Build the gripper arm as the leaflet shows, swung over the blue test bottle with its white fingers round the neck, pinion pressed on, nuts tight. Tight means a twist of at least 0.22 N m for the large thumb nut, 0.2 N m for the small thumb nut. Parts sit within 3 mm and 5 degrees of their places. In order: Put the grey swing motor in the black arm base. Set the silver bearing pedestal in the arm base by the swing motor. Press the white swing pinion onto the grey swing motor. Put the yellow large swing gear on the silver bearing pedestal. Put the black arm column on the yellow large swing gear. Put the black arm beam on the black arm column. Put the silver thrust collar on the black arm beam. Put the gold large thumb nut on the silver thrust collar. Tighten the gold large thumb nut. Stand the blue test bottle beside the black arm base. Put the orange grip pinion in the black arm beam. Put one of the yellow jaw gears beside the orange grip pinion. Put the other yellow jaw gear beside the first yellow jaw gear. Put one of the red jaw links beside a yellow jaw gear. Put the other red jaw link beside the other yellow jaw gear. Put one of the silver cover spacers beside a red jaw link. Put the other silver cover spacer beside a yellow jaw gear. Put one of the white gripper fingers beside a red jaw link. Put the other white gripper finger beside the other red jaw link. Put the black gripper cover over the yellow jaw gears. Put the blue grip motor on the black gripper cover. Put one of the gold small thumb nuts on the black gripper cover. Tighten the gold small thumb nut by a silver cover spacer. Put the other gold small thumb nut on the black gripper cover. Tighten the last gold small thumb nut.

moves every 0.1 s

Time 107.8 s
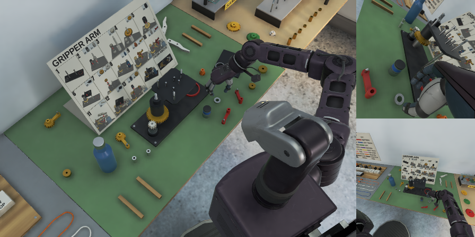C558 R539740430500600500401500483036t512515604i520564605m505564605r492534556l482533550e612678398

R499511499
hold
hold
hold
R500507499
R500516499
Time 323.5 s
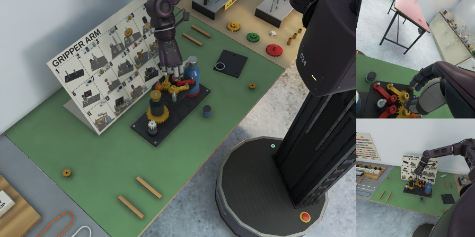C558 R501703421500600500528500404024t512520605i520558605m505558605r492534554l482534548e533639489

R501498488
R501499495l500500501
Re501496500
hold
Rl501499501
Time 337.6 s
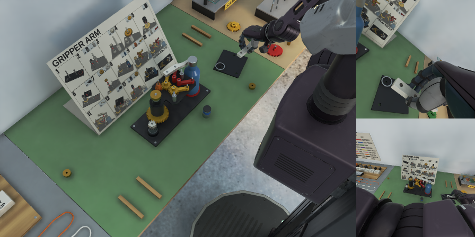C558 R563721464493599508435489575013t512525605i520551606m505552605r491536547l482536543e616622440

hold
hold
hold
hold
R499491499e495489499
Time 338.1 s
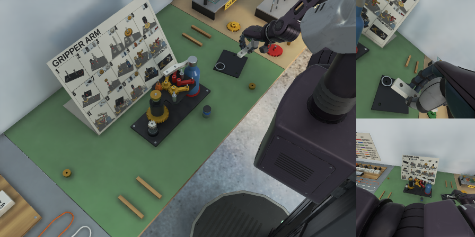C558 R563721464493599508435489575013t512525605i520551606m505552605r491536547l482536543e616622440

R500483500e489478498
R499481499e487476497
R499485499e489481497
R500491499e493489498
hold
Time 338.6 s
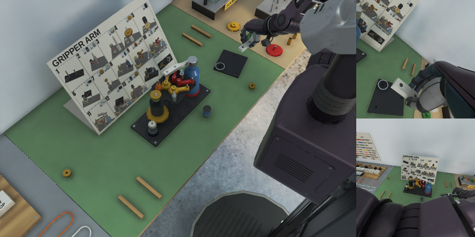C558 R563714464493599508435489575013t512525605i520551606m505552605r491536547l482536543e610612438

hold
hold
hold
R499500499
R499504499t503515495e500505500
R499511499e500512500
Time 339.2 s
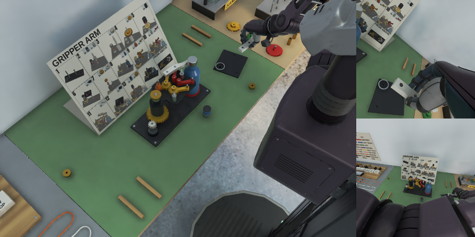C558 R563715464493599508435489575013t513525605i520551606m505552605r491536547l482536543e610613439

R499518499e501519500
R499524499e501525501
R500527500e501528502
R500525500e502526501
R499522499e501523500
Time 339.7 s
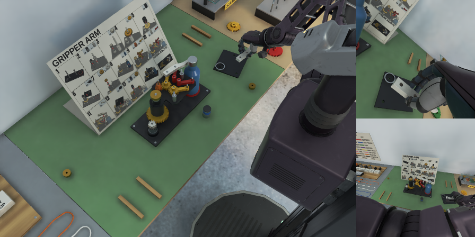C558 R563728464493599508435489575013t513525604i520551606m505551605r491536547l482536543e610625439

R499521498e501523500
R500519499e501520500
R500518499e501519500
R500516499e500517499
R499510499e500511497
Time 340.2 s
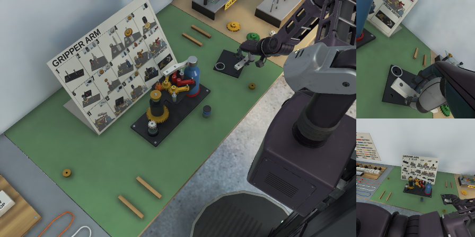C558 R564738464493599508435489575013t513525604i520551606m505551605r491536547l482536543e610636439

hold
hold
hold
hold
hold
R500490499e495489497
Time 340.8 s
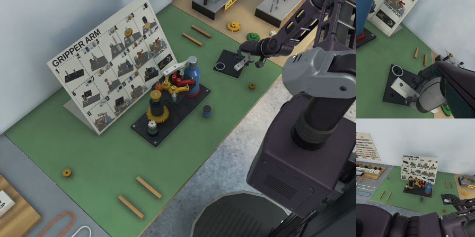C558 R563738464493599508435489575013t513525604i520551606m505551605r491536547l482536543e610637438

R500479499e489476493
R499470499e486468488
R499467499e490467484
R499468499
R500471499
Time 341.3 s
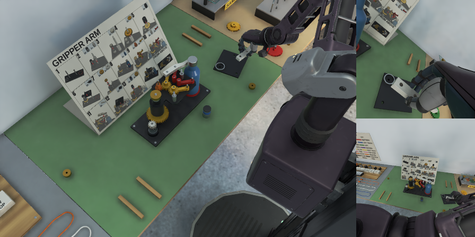C558 R563724464493599508435489575013t513525604i520551606m505551605r491536547l482536543e605621432

R500476500
R499482500
R499490499
hold
hold
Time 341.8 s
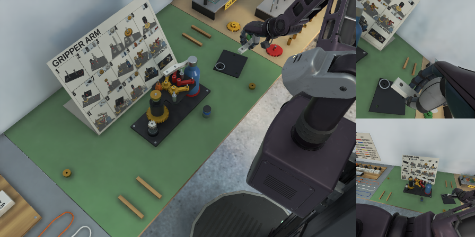C558 R563716464493599508435489575013t513525604i520551606m505551605r491536547l482536543e605615426

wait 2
R499499500
R500495500e502497501
R500489499e502490501
R499482499e501483501
R499476499e501478498
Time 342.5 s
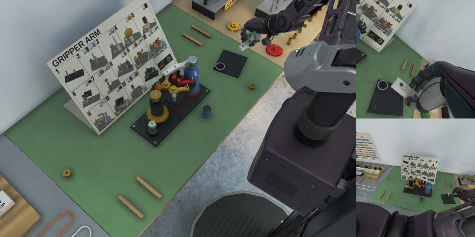C558 R563712464493599508435489575013t513525604i520551606m505551605r491536547l482536543e606611426

R499472499t501515495m500494498e502475496
R500474499e502476497
R500478499e501480500
R500481499e501482502
R499479499e501480501
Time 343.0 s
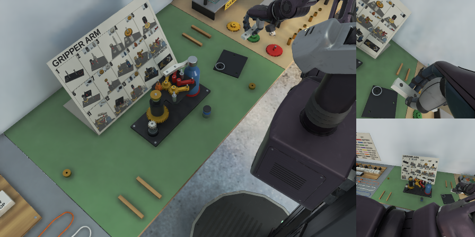C558 R564699464493599508435489575013t512526604i520551606m506552606r491536547l482536543e606598425

R499479499e501480501
R499479499e501480501
R500481499e501482503
R500487499e500486505
hold
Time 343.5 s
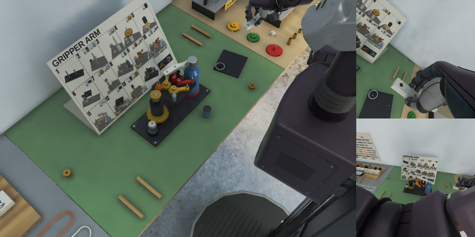C558 R564689464493599508435489575013t512526604i520551606m506552606r491536547l482536543e606588426

hold
hold
R499498499t503515495
hold
R499499499500499500500
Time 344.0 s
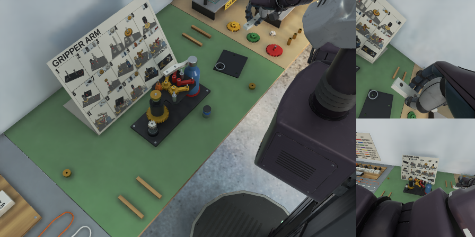C558 R564689464493599508435489575013t513525604i520551606m506552606r491536547l482536543e605588426

R499499499500494500500
R500499500500488500500
R501500500500483500500
R501500499500480500500
R500499499500478500500
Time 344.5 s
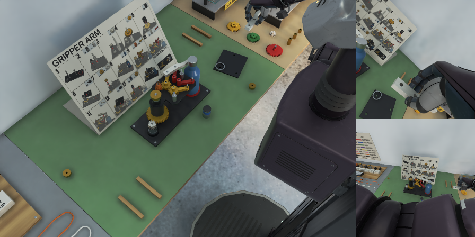C558 R564689464491599506419489558013t513525604i520551606m506552606r491536547l482536543e619594426

R500499499500477500500
R499500500500477500500e544554497
R498500499500479500500
R497499499500482500500
R497499499500486500500
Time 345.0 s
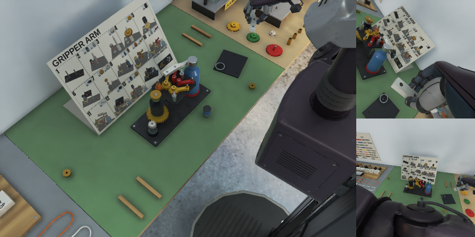C558 R564689464489599502403489522013t513525604i520551606m506552606r491536547l482536543e638617424

hold
R499499499500498500500
hold
hold
hold
Re504508499
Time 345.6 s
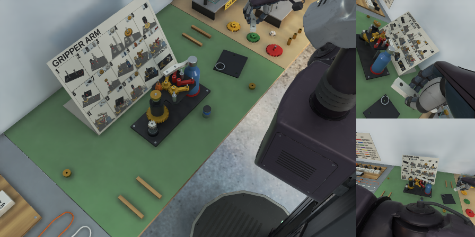C558 R563689464489599501402489516013t513525604i520551606m506552606r491536547l482536543e638619425

Re507516498
Re507518498
Re506516498
Re505514498
Re503514499
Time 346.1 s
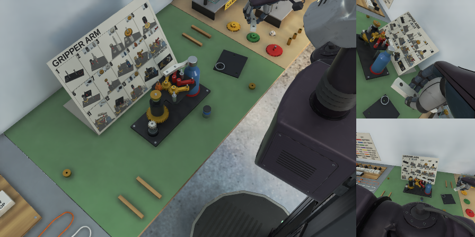C558 R564688464489599501402489516013t513525604i520551606m506552606r491536547l482536543e642627424

Re503516499
Re503517499
Re503516499
Re503515499
Re503515499
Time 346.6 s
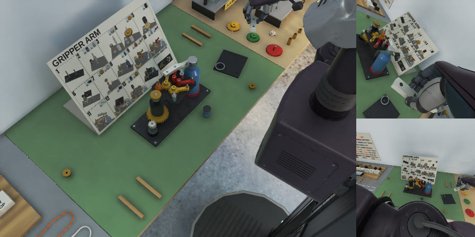C558 R563688464489599501402489516013t513525604i520551606m506552606r491536547l482536543e643635423

R500500499
hold
hold
hold
R489503491500501500500
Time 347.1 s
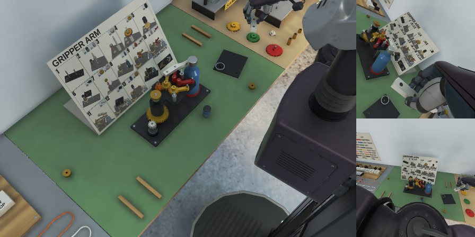C558 R563689464489599501402489516013t513525604i520551606m506552606r491536547l482536543e644638422

R478507483500504500500
R468510476500507499500
R463512472500509499500
R460513469500511500500
R458514467501512500500
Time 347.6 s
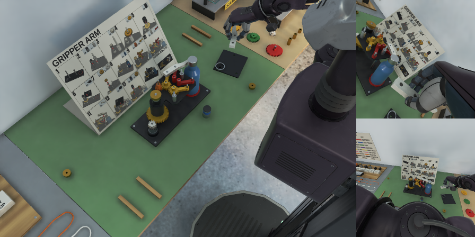C558 R545695450491600503405490531013t513525604i520551606m506552606r491536547l482536543e637637429

R457514466501514500500
R457513467501515500500
R456513467501514501500
R458513469501513501500e440514524
R463511472500511501500
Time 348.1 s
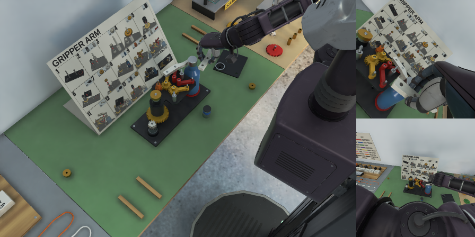C558 R523702433492599507416489553013t513525604i520551606m506552606r491536547l482536543e611644443

R468509475500508501500
R475508480500505500500
R482506485501504500500
R491503491
R497501496500500500500
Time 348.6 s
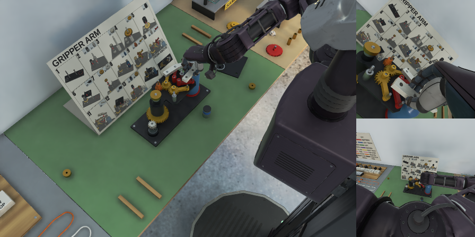C558 R513706426492599508420489559013t513525604i520551606m506552606r491536547l482536543e591650446

hold
hold
hold
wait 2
R501500499
hold
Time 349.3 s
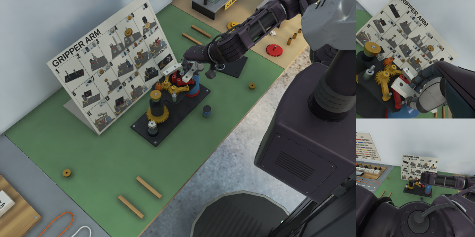C558 R513706426492599507420489559013t513525604i520551606m506552606r491536547l482536543e591650446

hold
hold
R500504499500498499500
R500508499500496498500
R500510499
R500510499499498499500
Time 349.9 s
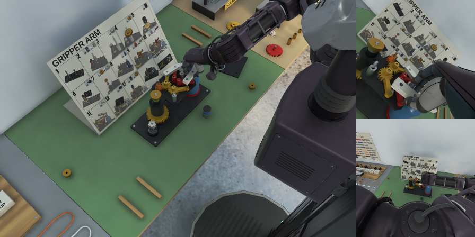C558 R513709426493600507418490556013t513525604i520551606m506552606r491536547l482536543e591651446

R500509498499499500500
R500507499
hold
hold
hold
R500500499
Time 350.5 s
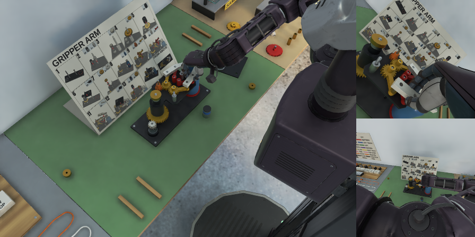C558 R513712426493600506417491555013t513525604i520551606m506552606r491536547l482536543e591652446

R500501499500500499500
R500502499
R499502499
R499502498
R500502498
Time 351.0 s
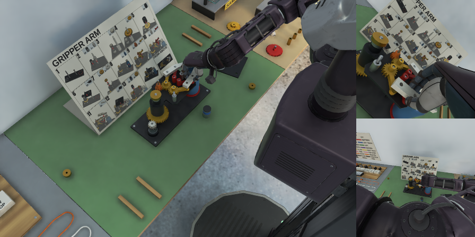C558 R513713426494600506417492555013t513525604i520551606m506552606r491536547l482536543e591653446

R500502499
hold
hold
R500500499
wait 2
R499503499500499500500
R499505500500498500500
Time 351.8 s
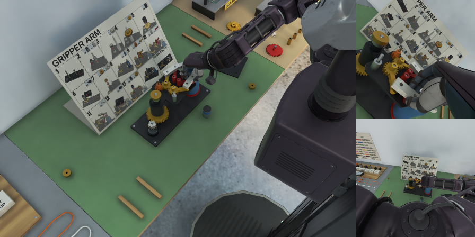C558 R513714426494600506417492555013t513525604i520551606m506552606r491536547l482536543e591653446

R500506500500498499500
R500504500500498499500
R499502499
hold
hold
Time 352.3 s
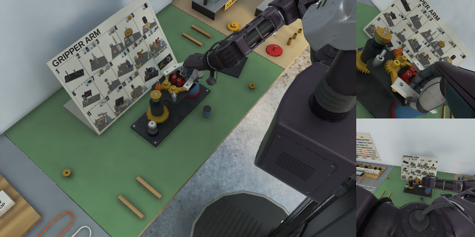C558 R514716426494600506415492553013t513525604i520551606m506551606r491536547l482536543e591654446

Rt501508498i499495498m500497499
Rt500501500i500500501m500501500
Rt500498500i500502500m500502500
Rt500496500i500504500m500505500
Rt500495500i500507499m500508500r500500501l500500501
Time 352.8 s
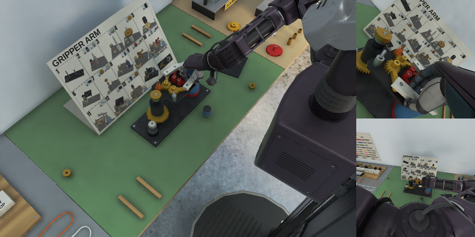C558 R514716426494600505415492553018t513522605i520554606m505552605r491536547l482536543e591654446

Rt500495500m500509500r500499504l500498504
Rt500499500m500510500r500499503l500499503
Ri500501500m500509500r500499505l501498504
Rr500499504l501499503
Rm501505501r500499504
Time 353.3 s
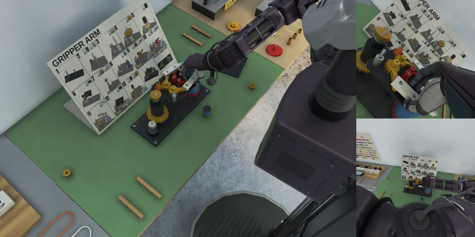C558 R514716426494600505416492553026t513520605i520559605m504559604r492534554l482533548e591654446

Rt499501500r500500502
Rl500500501
R498500499r500500501l500500501
Rt500506500i500495500m501497501
Rm501496500
Rt500506500i500495500m501496500
Rt500505500i500495500m500495500
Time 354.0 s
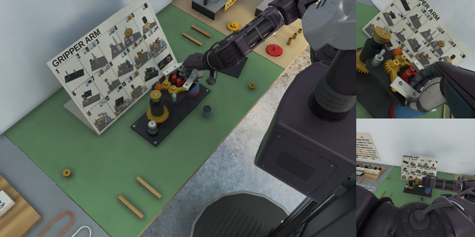C558 R513716426494600505416492553017t512525605i520554605m505557605r492534556l482533550e591654446

Rt500500499i500495500m500495500
Ri500499500m500495500
Rt501504499i499498499m501499499
Rt501510498i499497499m501499499r500500499
Rt501515497i499494499m500498499r500500498l500500498
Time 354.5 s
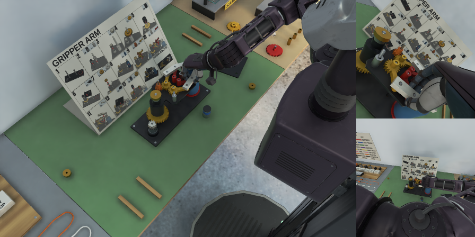C558 R514716426495600505416493553014t512525605i520552606m505553605r492534555l482533550e591654446

Rt501516496i499493498m500496498r500500497
Rt501514496i499492497m500495498l501500498
Rr500500498l501501498
R499500499499499499500r500500498
R499500499499499498500r500500498l500500498
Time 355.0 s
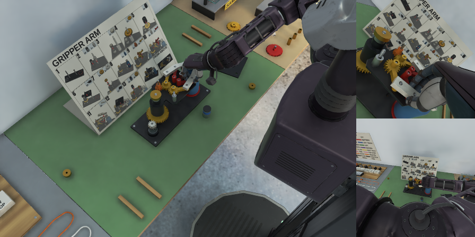C558 R514716426495600505415493553013t512527605i520552605m505553605r492534552l483534547e591653446

R499500499
Rr500500498l500500498
R499500499500500500500
hold
Rr500501498l500501498
Rt501507498i499496499m500497499r500500499l500500499
Rt500501500i500499500m500499500r500500501l500500501
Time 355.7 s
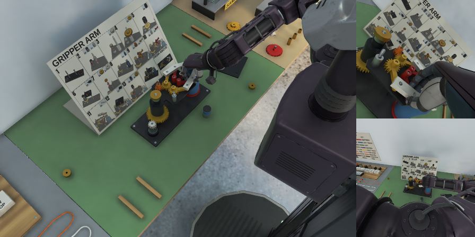C558 R514716426496600504415494553014t512526605i520552606m505553605r492534548l482534543e591653446

Rt500498500i500502500m500502500
Rt500496500i500504500m500505500r500500501l500500501
Rt500494500i500506500m500507500r500500502l500500501
Rm500507500l500499503
Rt501498500m501507500
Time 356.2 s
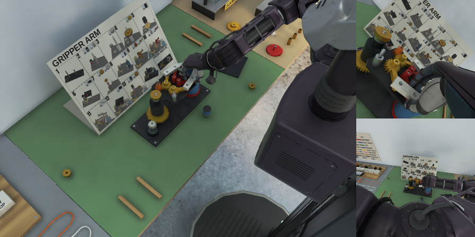C558 R514716426496600504415494553025t512520605i521558606m505558605r492534551l482533547e591653446

Ri499500500r500500502l500499503
Rl501499502
Rr500500502l501500501
Rm501504501r500500502l500500501
hold
Rr500500502l500500501
R498493499m501504501
R498480499
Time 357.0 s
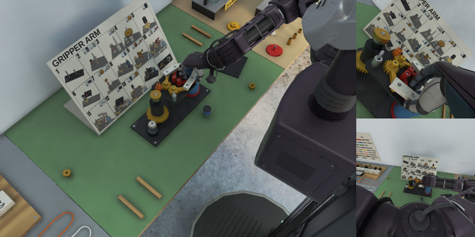C558 R514714427496600504415494553027t513520605i520558606m505562605r492533555l482533550e591653446

R504472505500497500500m501502501e514481502
R512470515500492499500
R520478528499487498500m500497500
R527488538499482499500m499495499
R529495541499479499500
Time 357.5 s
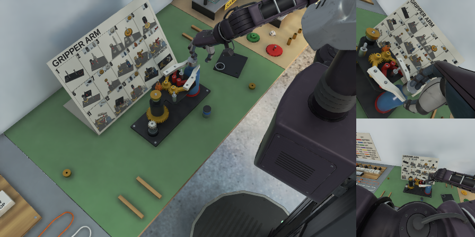C558 R523703440497600502406497533026t513520605i520558606m506560605r492533556l482533550e608643444

R527498539499478499500
R524499537500478499500
R523500536500478499500
R523501535500478499500
R524508535500477499500
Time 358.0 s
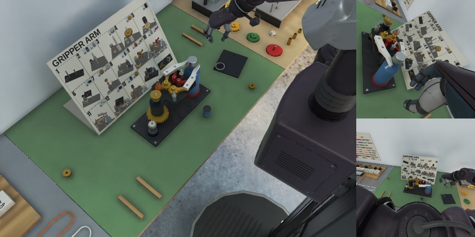C558 R537704460498600500400498493025t513520605i520558606m505559605r492533556l482533550e619641440

R524519533500475499500
R518532526500476499500
R509543514500479499500
R503550505501485499500e470518508
R501551501501492499500e474520504
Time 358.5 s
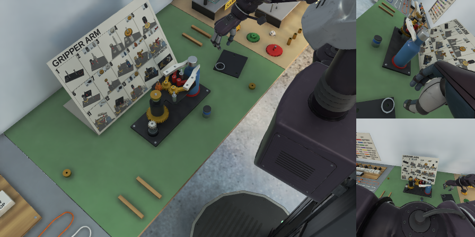C558 R543725470500600499409500459025t513520605i520558606m505559605r492533556l482533550e608647444

R500547500501496500500e476523502
R501542499e481524499
R500533499e487523497
R500525498e492520496
R500515498e495514497
